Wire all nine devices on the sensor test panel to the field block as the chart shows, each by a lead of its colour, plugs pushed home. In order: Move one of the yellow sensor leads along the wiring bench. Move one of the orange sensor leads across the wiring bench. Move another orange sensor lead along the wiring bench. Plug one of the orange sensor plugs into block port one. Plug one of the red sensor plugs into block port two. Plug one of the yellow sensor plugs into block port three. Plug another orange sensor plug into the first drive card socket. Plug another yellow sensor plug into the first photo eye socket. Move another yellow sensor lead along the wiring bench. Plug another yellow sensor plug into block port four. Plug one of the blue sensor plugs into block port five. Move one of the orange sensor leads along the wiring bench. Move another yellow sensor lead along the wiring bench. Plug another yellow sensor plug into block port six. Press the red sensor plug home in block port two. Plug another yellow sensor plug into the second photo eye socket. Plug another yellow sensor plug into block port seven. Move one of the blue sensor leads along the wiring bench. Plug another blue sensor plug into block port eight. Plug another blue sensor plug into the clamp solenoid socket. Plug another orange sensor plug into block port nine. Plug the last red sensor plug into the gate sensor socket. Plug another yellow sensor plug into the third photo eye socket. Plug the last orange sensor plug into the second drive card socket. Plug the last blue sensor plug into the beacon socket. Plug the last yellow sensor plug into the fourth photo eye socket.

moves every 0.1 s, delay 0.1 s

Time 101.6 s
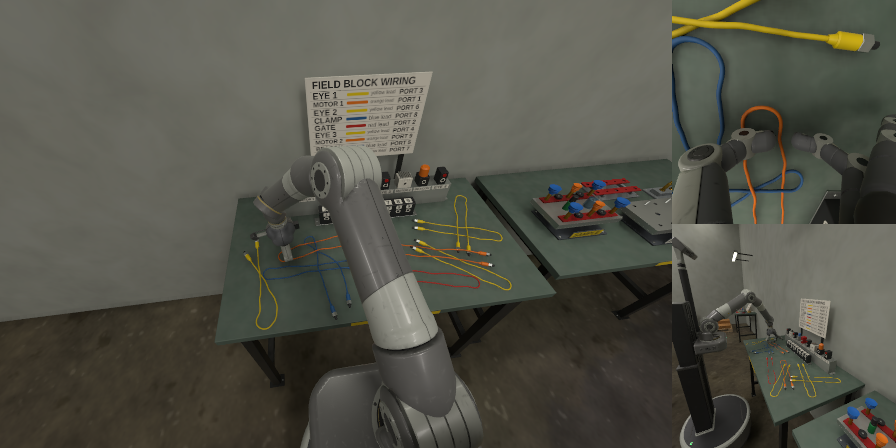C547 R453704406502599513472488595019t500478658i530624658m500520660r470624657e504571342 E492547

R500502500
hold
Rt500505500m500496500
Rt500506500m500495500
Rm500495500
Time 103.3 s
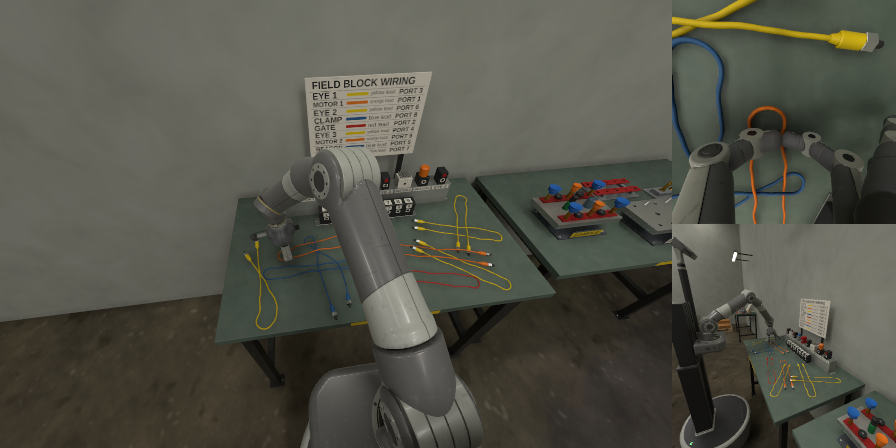C547 R453704406502599513472488595000t500486659i530624658m500506661r470624658e503571343 E492547

R500499500502499501500i500493506m500476482r500492506
R500495500504499501500i500492506r500492506e504492496
R500490501506500502500i500492506r500492506e503487492
R500486500507500503500i500492506r500492505
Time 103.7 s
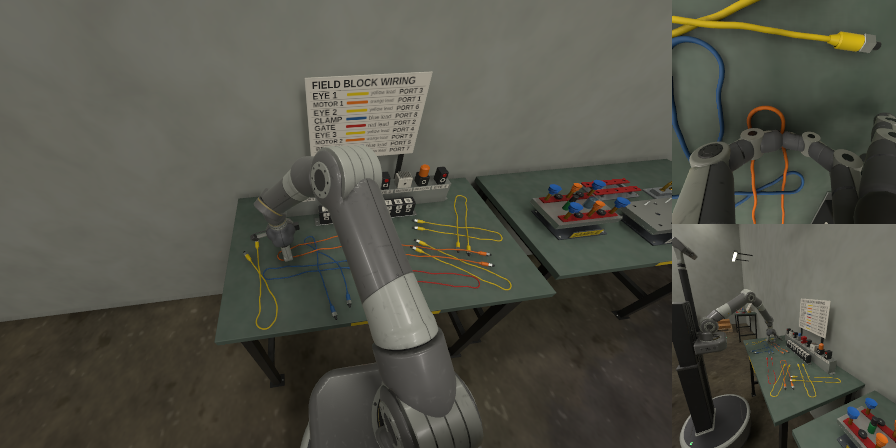C547 R453702406501599517472484595000t500487659i530614666m500506661r470614665e504568341 E492547

R500487499506500502500i500492505r500492505
R500491499504500501500i500495503r500492505
Rr500492505
R501499501501500500500i500496502r500492504
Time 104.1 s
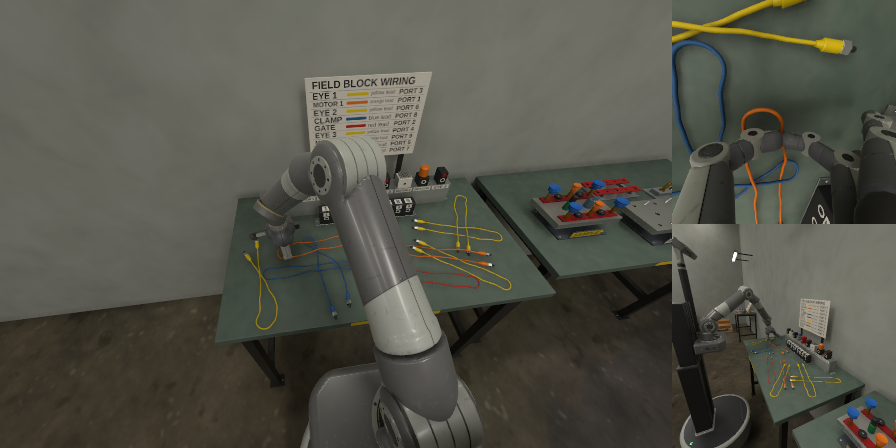C547 R453698406498597524472476593000t500487659i530606671m500506661r470606671e504563337 E492547

Rr500494503
R500499500i500495503r500495502
Ri500496502r500496502
R499500500
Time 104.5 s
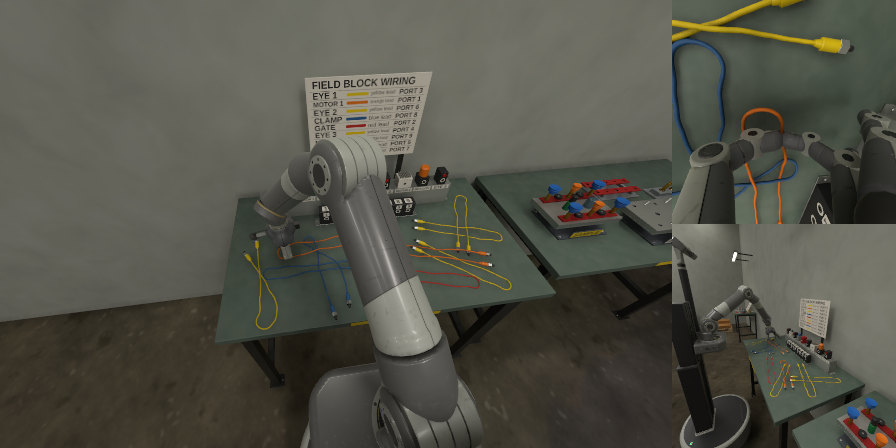C547 R453698406498597525472476593000t500487659i530601674m500506661r470596676e504563337 E492547

R496497499
R491494497i500498501
R484490495500499500500i500497501
R478486493501499500500
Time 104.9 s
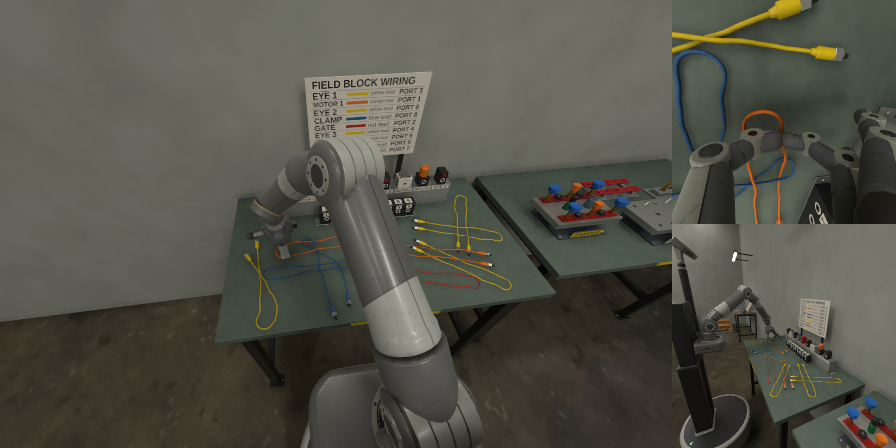C547 R449695405498597525472476593000t500487659i530598675m500506661r470595677e502562335 E492547

R472481492501499500500
R467478491501499500500i500498501
R464477490501498500500
R464476490501498500500
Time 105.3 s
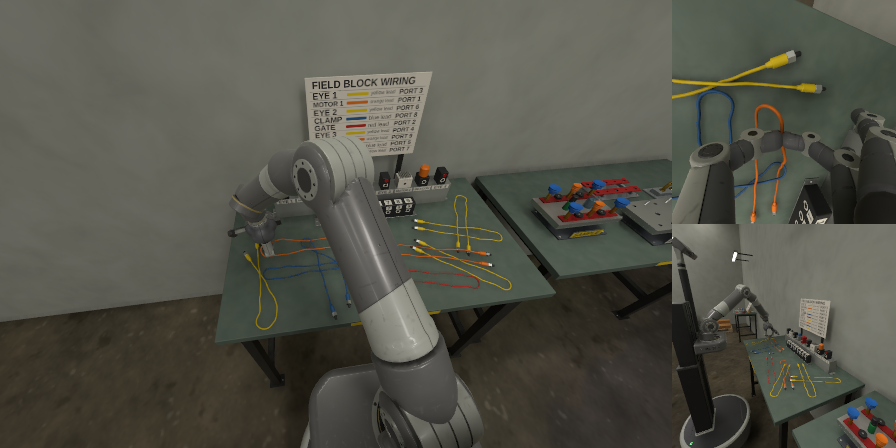C547 R437687401497596526470474592000t500487659i530595676m500506661r470595677e498561332 E492547

R467474491
R472473493501499501500
R481469496
R491464500501499501500
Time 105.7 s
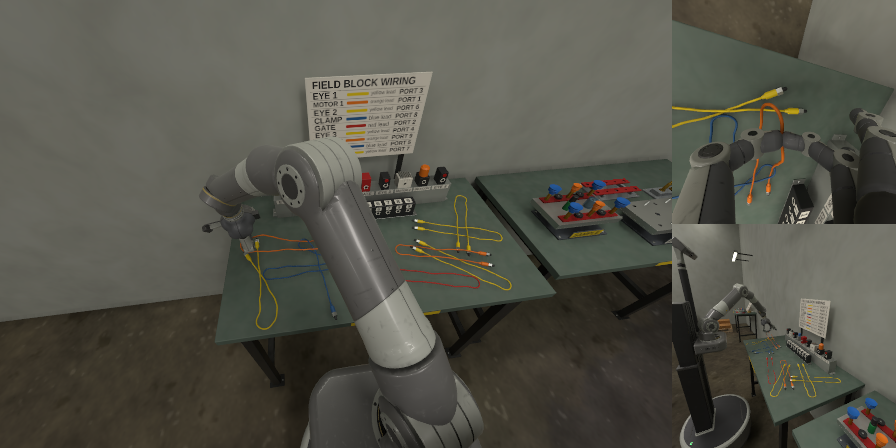C547 R422673398496596528469472591000t500487659i530595677m500506661r470595677e493558326 E492547

R502459505502499502500e516485493
R511455508501499502500e521482493
R517452510501499502500e521481490
R517451511501499502500
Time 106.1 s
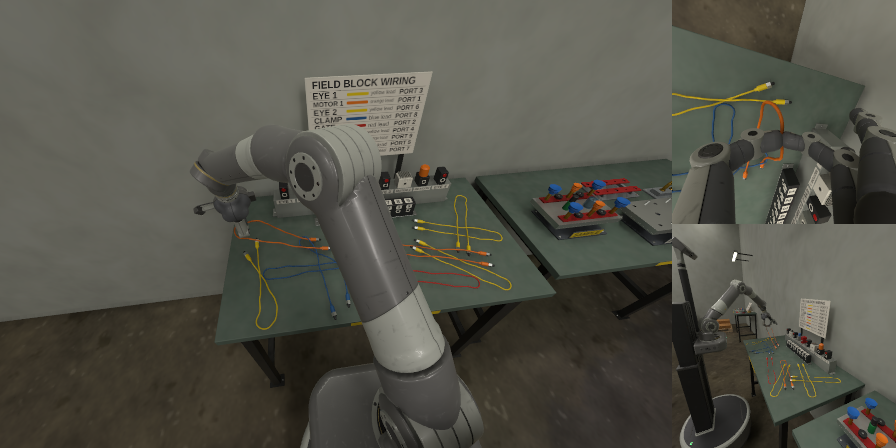C547 R426653401492595530468469590000t500487659i530595677m500506661r470595677e501550322 E492547

R518452511501500502500
R519452513501500502500
R518454514501500502500
R517457516501500502500
